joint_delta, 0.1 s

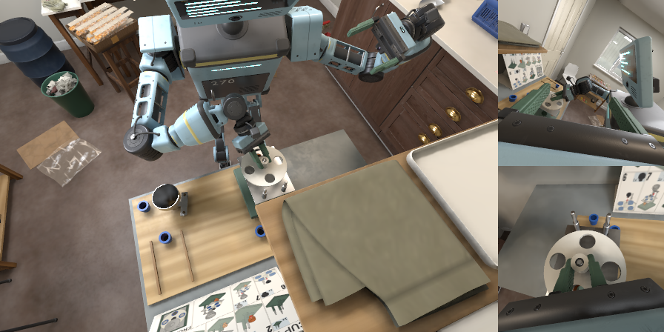R joints 104 18 -73 121 -133 89 61, 480 41 196, 57 35 -74, 54 -84 1, 25. L joints 49 64 36 119 -40 75 -2, 340 325 474, 31 -95 -7, -90 -31 31, 110. Torso joints 397. Base. Camera 849 -69 900, -46 7 -89, 17 99 0

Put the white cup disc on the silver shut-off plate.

R494502495501492496500475
